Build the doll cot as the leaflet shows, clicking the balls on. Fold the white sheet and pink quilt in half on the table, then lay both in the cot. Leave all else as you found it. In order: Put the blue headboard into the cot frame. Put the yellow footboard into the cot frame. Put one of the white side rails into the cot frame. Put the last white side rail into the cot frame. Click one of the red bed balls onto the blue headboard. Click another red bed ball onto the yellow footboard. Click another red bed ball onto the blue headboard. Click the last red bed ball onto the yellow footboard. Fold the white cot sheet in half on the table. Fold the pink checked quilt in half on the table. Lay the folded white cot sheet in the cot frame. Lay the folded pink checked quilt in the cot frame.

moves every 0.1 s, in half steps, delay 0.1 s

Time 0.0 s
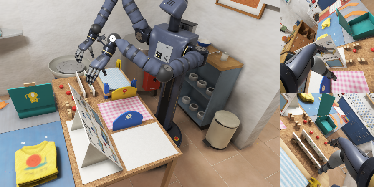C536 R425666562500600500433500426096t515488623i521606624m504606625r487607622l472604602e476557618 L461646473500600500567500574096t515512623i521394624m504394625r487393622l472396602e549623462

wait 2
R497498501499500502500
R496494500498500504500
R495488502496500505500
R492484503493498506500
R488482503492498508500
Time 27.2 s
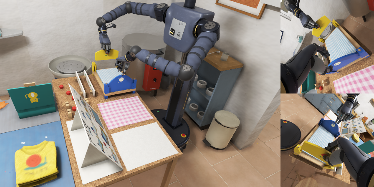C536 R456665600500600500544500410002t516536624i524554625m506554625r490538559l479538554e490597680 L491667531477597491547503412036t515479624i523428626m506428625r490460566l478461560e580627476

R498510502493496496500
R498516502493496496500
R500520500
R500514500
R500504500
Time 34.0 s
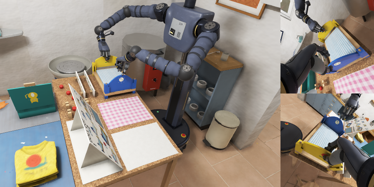C536 R456680600507600498546495411002t516536624i525554625m506553625r490538559l479538554e488604675 L491667531477597491547503412036t515479624i523428626m506428625r490460566l478461560e580627476

R500510500
R500510500
R500510500
R502510500
R502510500
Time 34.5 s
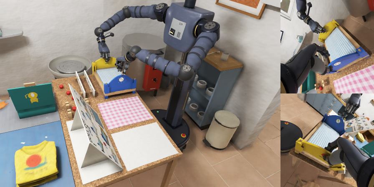C536 R456683600506600498546495411002t516536624i525554625m506553625r490538559l479538554e487606674 L491667531477597491547503412036t515479624i523428626m506428625r490460566l478461560e580627476

R500510500
R500512500
R500512500
R500510500
R502508500
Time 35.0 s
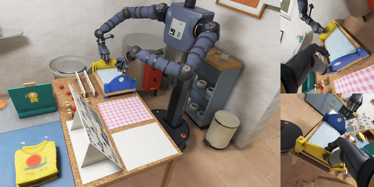C536 R456687600507600498546495411002t516536624i525554625m506553625r490538559l479538554e487607673 L491667531477597491547503412036t515479624i523428626m506428625r490460566l478461560e580627476

R502506500
hold
R500500500
hold
hold
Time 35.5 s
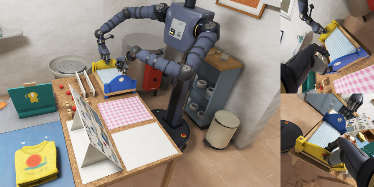C536 R456687600506600498546495411002t516536624i525554625m506553625r490538559l479538554e487607673 L491667531477597491547503412036t515479624i523428626m506428625r490460566l478461560e580627476

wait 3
R500498502t501511496i498494498m500494497l500500501 L500476500
Rt499500500i500499500m500499500l500500501 L502458492
R500494500t500499500i500501500m500501500l501500500 L506474458500498498500
R500488500t500498500i500503500m500503500l500500499 L512502421501494496500
R500470500t500497499i500504499m500504499 L512510398504488493500
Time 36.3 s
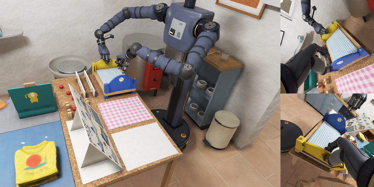C536 R456687600507600498546495411005t516534624i525555626m506555626r490538559l479538555e487607673 L491661527478597491547503412036t515479624i523428626m506428625r490460566l478461560e581624474

R502450498t500492500i500509500m500510500r500500502l500500501 L513510394506486489500
R502428498t500488500i500514500m500515500l501500502 L513510396506482489500
R498416498500504500500t500492500r500501505l500501504 L513512396505480487500
R491440482500518500500t499496500i499507500r500501503l500501503 L511512396507478487500
R482476466500530500500i499502500r500501502l500501503 L511516396509478487500
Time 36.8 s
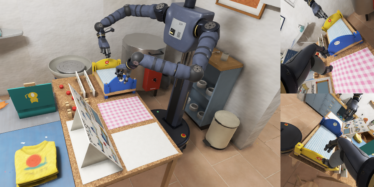C536 R456671600506600498545495411031t516523624i525569625m506570625r490538561l479538556e489601677 L495664499488599494560502420036t515479624i523428626m506428625r490460566l478461560e591622468

R478496457500536500500r500501501 L511532402509478485500e507492493
R478502457502538502500r500501501 L509546414507480487500
R480504459502538502500r500501501 L504550448504486493500
R481504462500536502500r500501501 L502546482
R482506460500536502500r500501501 L500526498
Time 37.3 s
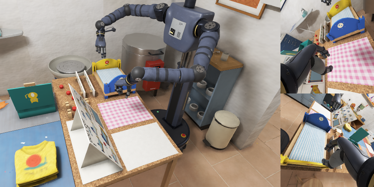C536 R451668589504600497513497401034t515522624i524571625m506572625r490539564l479539559e488601675 L499674475500600500574500433036t515479624i523428626m506428625r490460566l478461560e592622468

R480506459502538502500r500501501
R480506459502538502500r500500501e485494481
R480508457500536502500e484498476
R480508457500536502500
R480510459502538500500 L500500500
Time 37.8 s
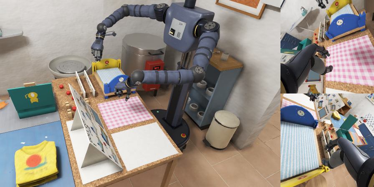C536 R445670578502600497479497402034t515522624i524571625m506572625r490540566l479539559e484602670 L499677475500600500574500433036t515479624i523428626m506428625r490460566l478461560e592624468

R480510459502538500500
R480512459502538502500
R480512459502538502500
R480514459502538500500
R480516459502538500500
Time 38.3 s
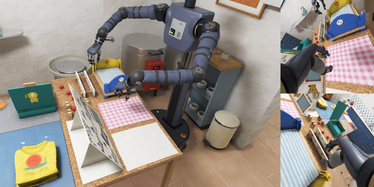C536 R439673566500600498446499416034t515522624i524571625m506572625r490540566l479539559e480605660 L499677475500600500574500433036t515479624i523428626m506428625r490460566l478461560e592624468

R480518459502538502500
R480520459500538500500
R480524459500538500500
R480532457502538500500
R482542460502534500500e497526432
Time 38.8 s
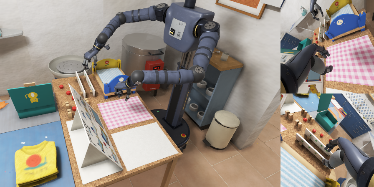C536 R434679555500600499420500441034t515522624i524571625m506572625r490540566l479539559e477613645 L499677475500600500574500433036t515479624i523428626m506428625r490460566l478461560e592624468

R489550473502522500500
R494548491502512502500
R498530500
hold
R502500500
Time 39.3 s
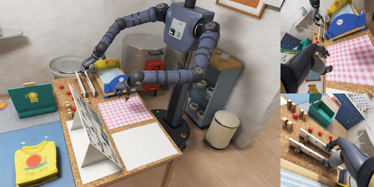C536 R431690549500600500410500457034t515523624i524571625m506572625r490540566l479539559e478619634 L499677475500600500574500433036t515479624i523428626m506428625r490460566l478461560e592624468

hold
hold
hold
R500518500t500504500i500496500m500495500
R502536498500498498500
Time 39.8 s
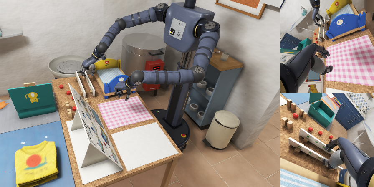C536 R431690549500600500410500457034t515523624i524571625m506572625r490540566l479539559e478619634 L499677475500600500574500433036t515479624i523428626m506428625r490460566l478461560e592624468

R502544498i500496500m500495500
R500544500t500503500i500496500m500495500
R500542500i500496500m500495500
R500536500t500503500i500496500m500495500
R502522500t500503500i500496500m500495500
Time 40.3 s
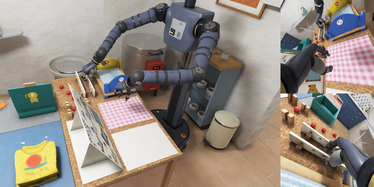C536 R431701548501600500410501456021t515528624i524565625m506563625r490540566l479539559e480624630 L499677475500600500574500433036t515479624i523428626m506428625r490460566l478461560e592624468

Rt500503500i500496500m500495500
Rt500503500i500495500m500495500
Rt500503500i500495500m500495500
Rt500504500i500495500m500495500
Rt500504500i500495500m500499499
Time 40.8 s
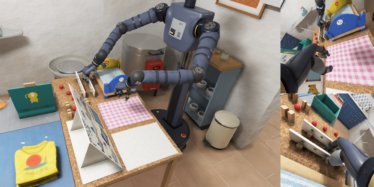C536 R431704548501600500410501456010t515532624i524558625m506556626r490540566l479539559e481626629 L499677475500600500574500433036t515479624i523428626m506428625r490460566l478461560e592624468

Rt500504500i500495500m500500499
Rt500501500i500499500m500497499
Rt501509497i498495497m500493497r500500499l500500499
Rt502518493i497491495m499489495r500500497l501500497
Rt503524490i497488494m499487493
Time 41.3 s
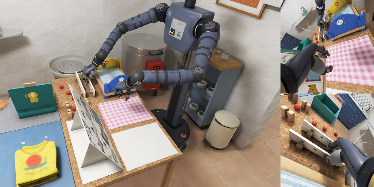C536 R431704548500600500410501456005t515535624i524555626m507554626r490540566l479539559e481626629 L499677475500600500574500433036t515479624i523428626m506428625r490460566l478461560e592624468

Rr500500497l501501497
Rm498487494r500498496l501499497
Rt502522491l501499498
Rr500498497
hold
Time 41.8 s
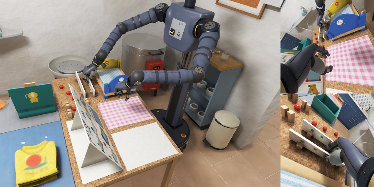C536 R431704548501600500410501456002t515536624i523554625m506554626r491538560l480538554e481626629 L499677475500600500574500433036t515479624i523428626m506428625r490460566l478461560e592624468

hold
Rm500487493
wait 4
R500478502
R500456502e489474516
R502432500e484464519
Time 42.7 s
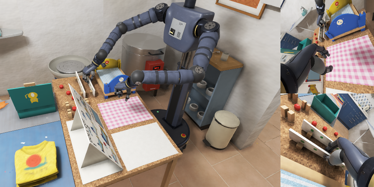C536 R431703549501600500410501456002t515536624i523554625m506554626r491538559l480538554e481625630 L499677475500600500574500433036t515479624i523428626m506428625r490460566l478461560e592624468

R506416501e485462525
R516406503e486460530
R525406505e489460533
R539410510e493464535
R553422513e496470538
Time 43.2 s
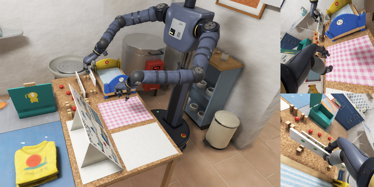C536 R434680549500600500410500456002t515536624i523554625m506553625r491538559l480538554e477615637 L499677475500600500574500433036t515479624i523428626m506428625r490460566l478461560e592624468

R562448515e500482533
R562476515e503492525
R543508511
R520530504
R506526501
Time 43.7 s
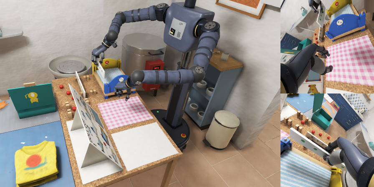C536 R449669553500600500410500456002t515536624i523554625m506553625r491538559l480538554e477611645 L499677475500600500574500433036t515479624i523428626m506428625r490460566l478461560e592624469

hold
hold
hold
hold
R500506498500498502500
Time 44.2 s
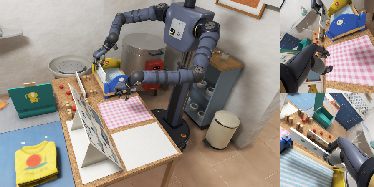C536 R449673553501600500410501456002t515536624i523554625m506553625r491538559l480538554e477612645 L499677475500600500574500433036t515479624i523428626m506428625r490460566l478461560e592624469

R501512496501496506500
R502518498
R502520498
R502514500
hold
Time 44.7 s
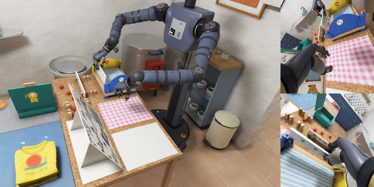C536 R449677553498600501411498454002t515536624i523554625m506553625r491538559l480538554e478614644 L499677475500600500574500433036t515479624i523428626m506428625r490460566l478461560e592624469

hold
hold
R500506500502498500500
R500512500
R500514500
R500514500
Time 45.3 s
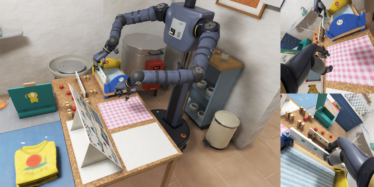C536 R449679553498600501412499453002t515536624i523554625m506553625r491538559l480538554e478615644 L499677475500600500574500433036t515479624i523428626m506428625r490460566l478461560e592624469

R500516500
R502518498
R502512498
hold
hold
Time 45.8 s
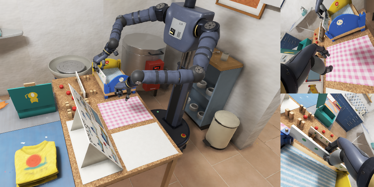C536 R449682553497600501412498453002t515536624i523553624m506553625r491538559l480538554e478617644 L499677475500600500574500433036t515479624i523428626m506428625r490460566l478461560e592624469

R503500496505500503500
R503492496511500506500
R503486495511500506500
R504482493511500506500
hold
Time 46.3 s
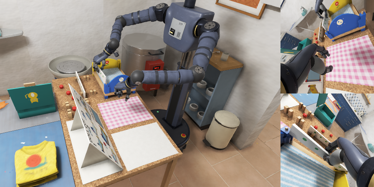C536 R449681553494600507411498454002t515536624i523553624m506553626r491538559l480538554e478617641 L498678475500600500574500433036t515479624i523428626m506428625r490460566l478461560e592624469

hold
hold
R500498498
R502496498502500500500
R503492496504500503500
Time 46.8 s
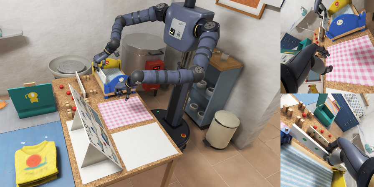C536 R449680553493599510412498453002t515536624i523553624m506553625r491538559l480538554e477616640 L498677475500600500574500433036t515479624i523428626m506428625r490460566l478461560e592624469

R503490496505500505500e494490489
R503490496505500505500
R502490498505500505500
hold
hold
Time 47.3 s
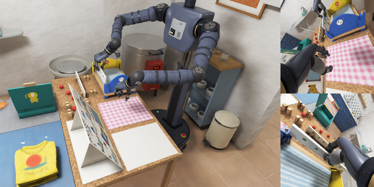C536 R450677553489598514412496453002t515536624i523553624m506553625r491538559l480538554e477615638 L499677475500600500574500433036t515479624i523428626m506428625r490460566l478461560e592624468

R500498500
hold
R500500500
R500504500
R500508502498502500500
R500512502
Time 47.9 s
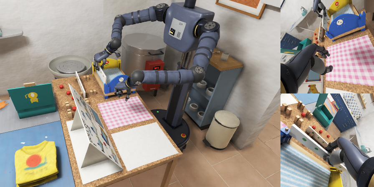C536 R450677553488598514412496453002t515536624i523553624m506553626r491538559l480538554e477615637 L499677475500600500574500433036t515479624i523428626m506428625r490460566l478461560e592624468

R500512500
R500516500
R500520498
R502514498
hold
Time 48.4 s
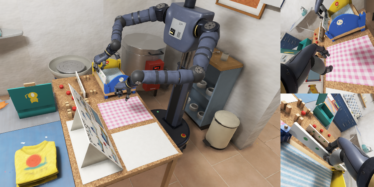C536 R449682553489598513411496454002t515536624i523553624m506553626r491538559l480538554e477617637 L499677475500600500574500433036t515479624i523428626m506428625r490460566l478461560e592624468

hold
R503496496505500503500
R503492496509500504500
R503488495509500506500
R503486495509500506500
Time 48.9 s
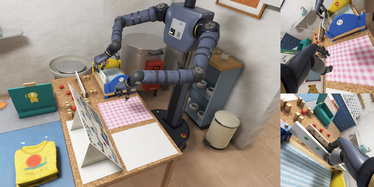C536 R449681553487598516411496454002t515536624i523553624m506553626r491538559l480538554e477617636 L499677475500600500574500433036t515479624i523428626m506428625r490460566l478461560e592624468

R503490496507500504500
hold
hold
R501494496504500503500
R501488496505500503500
